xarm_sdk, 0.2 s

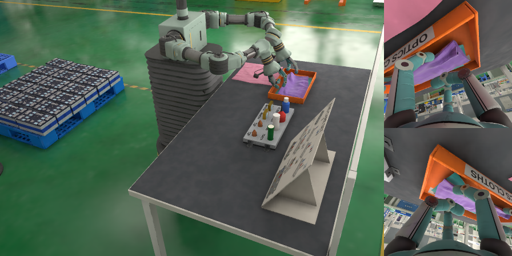R 639 -73 52, 46 0 -89, 0 100 0, 26, tips 0 24 112, 17 10 145, -17 10 145. L 650 120 51, 49 0 -87, 0 100 0, 54, tips 0 -25 111, 34 -19 147, -35 -21 146. Base. Camera 1060 -1712 990, -43 69 -58, 88 47 -9
right.set_servo_cartesian([639.5, -72.8, 52.2, 179.9, 27.1, 179.8])
right.set_gripper_position(155)
right.move_thumb(0.0, 23.5, 111.7)
right.move_index(16.6, 9.6, 144.8)
right.move_middle(-17.4, 9.9, 144.9)
left.set_servo_cartesian([650.0, 120.4, 50.9, -179.9, 29.3, -179.7])
left.set_gripper_position(326)
left.move_thumb(0.0, -25.4, 111.0)
left.move_index(34.2, -19.3, 147.2)
left.move_middle(-35.5, -20.7, 146.4)
base.move(0.0, 0.0, 0.0)

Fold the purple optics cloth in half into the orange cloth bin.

right.set_servo_cartesian([639.4, -72.9, 52.2, 179.9, 27.1, 179.8])
right.set_gripper_position(236)
right.move_thumb(0.0, 23.4, 111.5)
right.move_index(26.7, 15.5, 145.9)
right.move_middle(-27.9, 15.9, 146.0)
left.set_servo_cartesian([649.0, 120.6, 50.3, -180.0, 29.3, -179.8])
left.set_gripper_position(325)
left.move_thumb(0.0, -25.4, 110.1)
left.move_index(33.6, -18.2, 146.2)
left.move_middle(-35.5, -20.8, 146.3)
base.move(-0.1, -0.1, 0.0)
